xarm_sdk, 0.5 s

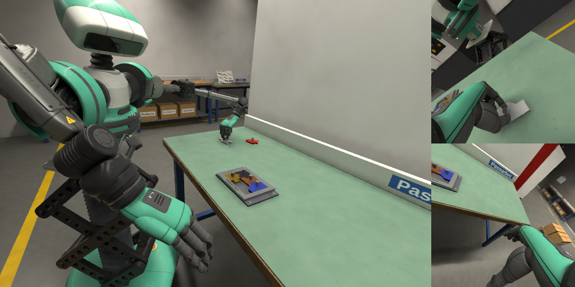R 369 -411 112, 0 0 -100, 100 0 0, 96, tips 15 -12 123, 21 106 124, 4 106 125, -13 107 122, -28 104 102. L 469 404 28, 0 1 -100, 76 65 0, 2, tips 15 -33 124, 16 -57 125, 6 -44 69, -10 -40 61, -21 -39 56. Base. Camera 448 -663 424, -3 93 -38, 100 4 3
right.set_servo_cartesian([368.9, -411.3, 111.6, -179.8, 0.0, 90.0])
right.set_gripper_position(850)
right.move_thumb(14.9, -12.0, 123.1)
right.move_index(21.1, 105.6, 124.2)
right.move_middle(3.9, 106.3, 125.3)
right.move_ring(-12.6, 106.7, 121.6)
right.move_little(-28.2, 104.3, 102.2)
left.set_servo_cartesian([468.6, 404.2, 27.8, 179.9, -0.5, 130.6])
left.set_gripper_position(21)
left.move_thumb(15.0, -33.0, 124.0)
left.move_index(15.9, -56.7, 125.4)
left.move_middle(6.4, -43.8, 69.0)
left.move_ring(-9.8, -39.8, 61.4)
left.move_little(-20.7, -39.3, 55.6)
base.move(0.0, 0.0, 0.0)

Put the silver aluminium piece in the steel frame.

right.set_servo_cartesian([368.9, -411.5, 111.6, -179.8, 0.0, 90.0])
left.set_servo_cartesian([469.9, 394.5, 67.2, 179.9, -0.5, 136.2])
left.set_gripper_position(0)
left.move_thumb(15.8, -41.7, 121.7)
left.move_index(16.8, -48.6, 122.5)
left.move_middle(6.4, -44.0, 63.8)
left.move_ring(-9.8, -40.3, 58.2)
left.move_little(-21.0, -40.4, 52.1)
